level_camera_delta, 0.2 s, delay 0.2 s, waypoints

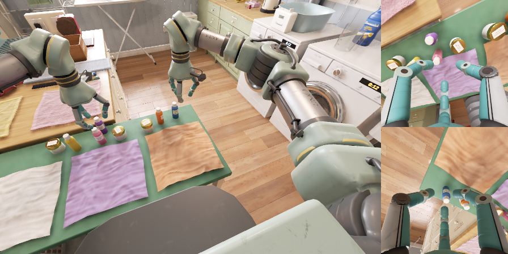R -31 409 530, 0 100 -1, -93 0 -36, 41, tips 0 -31 145, 24 14 144, -24 14 145. L -341 413 404, 0 100 0, 87 0 49, 52, tips 0 35 147, 29 -17 147, -29 -17 147. Base. Head -21 48. Camera 555, 0 75 66, 100 0 0

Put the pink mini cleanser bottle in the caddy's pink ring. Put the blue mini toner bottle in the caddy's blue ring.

R464522525500501500511t500497502i506504502m494504502 L478518501500498500501t500499500i501499500m499499500 B500500500
